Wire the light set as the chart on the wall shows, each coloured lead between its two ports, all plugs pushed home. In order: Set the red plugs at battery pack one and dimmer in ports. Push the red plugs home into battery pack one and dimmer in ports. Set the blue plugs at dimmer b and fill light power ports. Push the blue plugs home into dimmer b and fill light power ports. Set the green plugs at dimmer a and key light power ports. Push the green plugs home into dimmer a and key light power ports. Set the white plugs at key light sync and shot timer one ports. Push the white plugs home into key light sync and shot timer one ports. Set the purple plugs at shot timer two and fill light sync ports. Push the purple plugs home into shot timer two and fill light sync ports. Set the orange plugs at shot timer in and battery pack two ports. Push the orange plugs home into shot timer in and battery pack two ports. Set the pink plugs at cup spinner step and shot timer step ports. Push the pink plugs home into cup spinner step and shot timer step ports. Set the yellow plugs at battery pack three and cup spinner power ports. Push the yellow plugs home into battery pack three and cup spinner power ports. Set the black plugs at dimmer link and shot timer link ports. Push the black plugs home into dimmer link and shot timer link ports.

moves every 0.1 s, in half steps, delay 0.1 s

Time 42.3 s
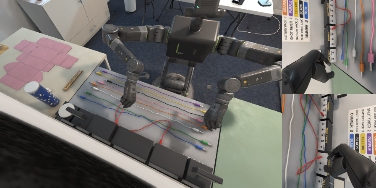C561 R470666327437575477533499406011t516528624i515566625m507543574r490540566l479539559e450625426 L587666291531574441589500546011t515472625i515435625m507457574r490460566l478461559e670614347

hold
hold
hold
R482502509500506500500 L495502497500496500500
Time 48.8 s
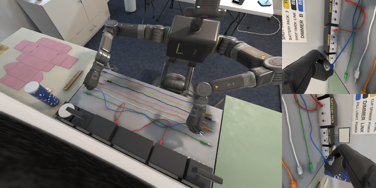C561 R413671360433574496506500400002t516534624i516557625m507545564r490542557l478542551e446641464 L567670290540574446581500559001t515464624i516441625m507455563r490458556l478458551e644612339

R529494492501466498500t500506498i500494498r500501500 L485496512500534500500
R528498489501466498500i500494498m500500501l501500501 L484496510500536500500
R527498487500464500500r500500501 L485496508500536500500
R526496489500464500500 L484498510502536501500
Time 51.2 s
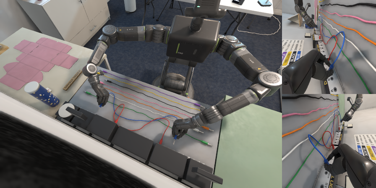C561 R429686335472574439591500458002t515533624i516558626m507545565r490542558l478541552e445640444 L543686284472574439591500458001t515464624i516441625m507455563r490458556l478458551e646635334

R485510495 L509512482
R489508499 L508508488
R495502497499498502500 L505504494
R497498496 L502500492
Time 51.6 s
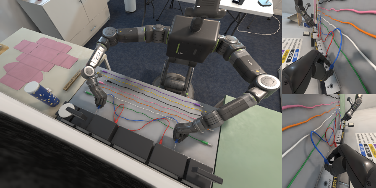C561 R426689334472574439591500459002t515533624i516558626m507545565r490542558l478541552e445641442 L544689280472574439591500458001t515464624i516441625m507455563r490458556l478458551e646638333

R497498492 L498500490
R498498490 L496498491
R498496490 L496496491
R498496490 L496496491
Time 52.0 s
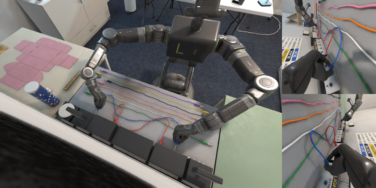C561 R425689332472574439591500459002t515533624i516558626m507545565r490542558l478541552e445641439 L543689278472574439591500458001t515464624i516441625m507455563r490458556l478458551e644640333

R496496489 L496498489
R496496489 L496498489e484502496
R496496489 L496498489
hold
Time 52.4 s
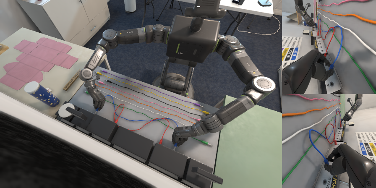C561 R424689330472574439591500459002t515533624i516558626m507545565r490542558l478541552e445642436 L542689275472574439591500458001t515464624i516441625m507455563r490458556l478458551e641640332

hold
L504496502
hold
hold
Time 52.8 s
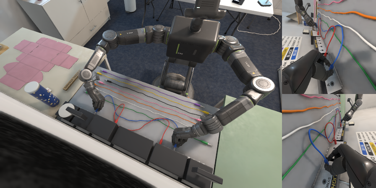C561 R424689329472574439591500459002t515533624i516558626m507545565r490542558l478541552e445642436 L542689275472574439591500458001t515464624i516441625m507455563r490458556l478458551e641640332

R501498498t502511497i502490497 L501498498t503479492i504521491r499499500
R500498496t502512497i502489497m500500499r500501499l500501499 L499498497t503477491i505524490
R499496493m500500498 L498496495t503476490i504524489
R498496490i501489496r500501499 L497496492
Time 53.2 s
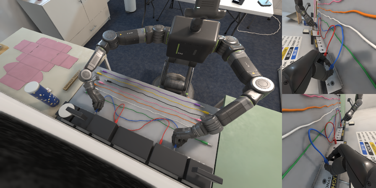C561 R423689328472574439591500459002t516534624i516558626m507545565r490543557l478541552e446642434 L541689274472574439591500458001t515465624i516442625m507455563r490457556l478458551e640641332

R496496489t501513496i502487495 L496498489
R496498489t501515494i503485494r500500499 L496500489
R497498492t501518493i503483493 L497500492
Rt501520492i503481492
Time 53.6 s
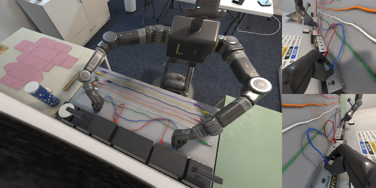C561 R422689326472574439591500459001t516535624i517557626m507545563r490543556l478542551e446642432 L540689272472574439591500458000t516464624i517442625m507455563r490457556l478458551e638642332

Rt501522491i503478490
Rt502524490i503476489
Rt502523491 Lt502477491i503523490
Rt500511496i501488496 L501498498t501489496i501511496
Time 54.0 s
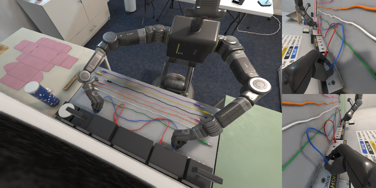C561 R422689326472574439591500459001t516535624i517557626m507545563r490543556l478542551e446642431 L540689272472574439591500458000t516464624i517442625m507455563r490457556l478458551e638642332

Rt501500500i502500500 L503498499t500501500i501500500
R502496501t500499500i502501500 L502498501i500499500
Rt500499500i501502500 L504498502t500501500i500499500
R503498504t500498500i501502500 L504498505t500501500i500498500
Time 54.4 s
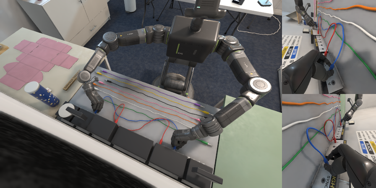C561 R422689326472574439591500459004t517533624i518559626m507545563r490543556l478542551e446642432 L540689272472574439591500458004t516466624i517440625m507455563r490457556l478458551e639642332

R504498506t500497500i501503500 L505498507t500502500i500498500
R507498513i500502500 L507498513t500502500i500498500
R511498519i499503500m500499503r500499502l500499501 L511498519t500502500m500500501r500500501l500500501
R512498524500502500500t499500500i498502499m500500506r500500504l500500503 L512500524i499499500m500501505r500500503l500502503
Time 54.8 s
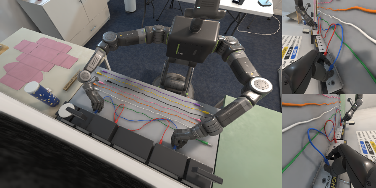C561 R423689328472574439591500459008t517530624i519562626m507545563r490543556l478542551e446642435 L541689273472574439591500459007t516468624i517438625m507455563r490457556l478458551e641641332

R512500524i498501499m500499507r500499503l500499504 L514502525t499501500m499500506r500501503l501502505
R509500518i498500500m499500506r500498506 L511500519m499500506r500502506l500501503
Rm499500505r500498505l501498504 Li499499500r500501504l501502503
R504498502t499500500i499500500m500500502r500499505 Lm500500502r500500504l501501503
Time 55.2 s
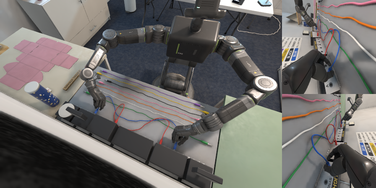C561 R424689332472574439591500458008t516530624i516564625m506543571r490541562l478540555e445642439 L543690278472574439591500459008t515469624i516437625m506456570r490459561l478460555e644640333

Rm500500502r500500502l501499503 L501498503i499500500m500500502r500500502l501501503
Rr500500502 Lm500500502r500500502
Rr500500501 Lm500500502r500500502l500500502
Rl500500501 Lm500500502
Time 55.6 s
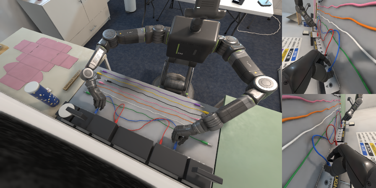C561 R425690332472574439591500458008t515530624i516564625m506543574r490540566l479539559e445642439 L543690278472574439591500458008t515469624i515436626m506456573r490459565l478461559e644640333

Rt500502500i500497500 Lt500497500i500504500m500500502r500501501
Rt500504500i500496500 L502498501t500496500i501505500
R500498500i500495500 L501498498t500496500i501506500
R501498498t500503500i500495500 Lt500496500i501506500
R501496498t500503500i501495500 L501498498t500496500i501506500
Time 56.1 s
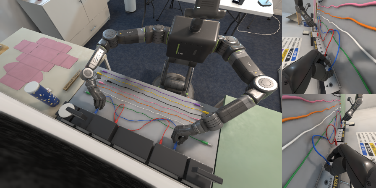C561 R424690332472574439591500459002t515534624i516559625m506544574r490540566l478539560e445643439 L543690277472574439591500458002t515466624i516442626m506456574r490460566l478461560e644640333

R501496498t500503500i501495500 Lt500496500i501506500
R501496498t500503500i501495500 L501498498t500498500i500501499
R498496495t500499500i500499499 L498498495t500496499i500506498m500500499
R496496491t500503499i500495498r500500499l500500499 L496498489t500490497i501511496m500500497r500500497l501500498
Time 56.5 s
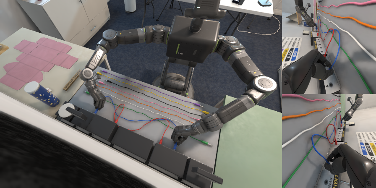C561 R424690331472574439591500459000t515536624i517555626m506544574r490540566l478539560e445643438 L543690277472574439591500458000t516464625i517446626m506456574r490460566l478461560e643641333

R494498486t500509497i501491496m500500497r500500497l501500498 L497498485500500500500t501483495i503516494e481502497
R492498480t500513496i502486495l501500497 L495498479t501482494i503516494m500500497r500500497l501499497
R489496477m500500497r500500497 L493498474t500480494i502517493m500500497r500500497
R489498477t500512496m500500497r500500497l501500497 L493502474m500500497r500500497l501500498
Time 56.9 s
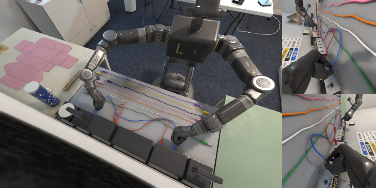C561 R423690329472575439591500459000t516537624i516554625m506544571r490540563l479539557e446643434 L541689276472575439591500458000t518464625i520449626m506456571r490460563l479460557e640641332

R489498477t500513496i502486495m500500497r500500497 L493500474m500500497r500500497l500500498
R489496478m500500497r500500497l500501498 L495500475
R487496473m500500497r500500497l500500498 L494500472t498479493i500517493m500500497r500499497l500500498
R484498469 L493500470
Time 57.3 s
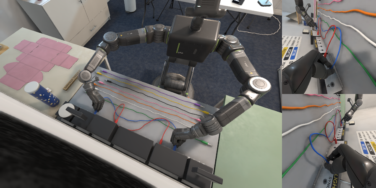C561 R423689328473575440591500459000t517537624i516553625m506544568r490540560l479540554e447643430 L540689274472575440591500458000t520464626i520450625m506456567r490460560l479460554e637643332

Rm500500497r500501498l500501498e506512476 L493500470m500500497r500499498l500499498
R484498474497504501500t498509497i501491497
R486500479t498507498i501493498m500501499r499502500l500501500 L497502479
R491500487m500500501l500500501 L503502486m500499499r500499499l500499499
